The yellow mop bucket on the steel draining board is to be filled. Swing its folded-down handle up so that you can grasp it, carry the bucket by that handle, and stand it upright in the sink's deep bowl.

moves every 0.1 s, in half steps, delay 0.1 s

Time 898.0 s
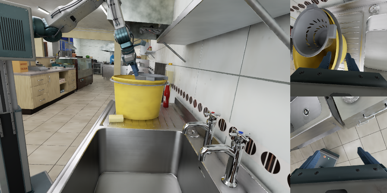C514 R393554290525596513474520406110e320536341 L487520470535586538504540408043e434405499

L500530516501498501500
L501540520
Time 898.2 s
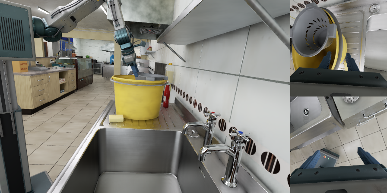C514 R393553290525596513474520406110e320536341 L487522471535586538504540408043e435407500

L503544521500498503500
L500546521
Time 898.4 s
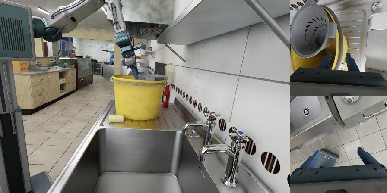C514 R393553290525596513474520406110e320536341 L488526473534586539504540408043e437409500

L499544523
L496544523
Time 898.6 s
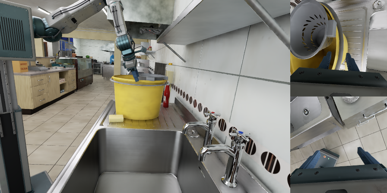C514 R393554290525596513474520406110e320536341 L488530474533586539504540408043e439412501

L494542522
L496540520
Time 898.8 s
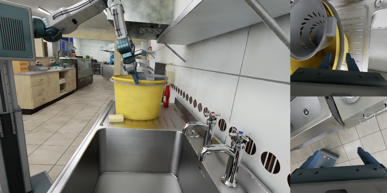C514 R393553290525596513474520406110e320536341 L488534476533586539504540408043e440414502

L496530520
L497516519
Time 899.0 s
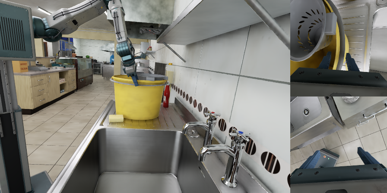C514 R393553290525596513474520406110e320536341 L488537478533586539504540408043e441417502

L497492513
L495470509500500500497
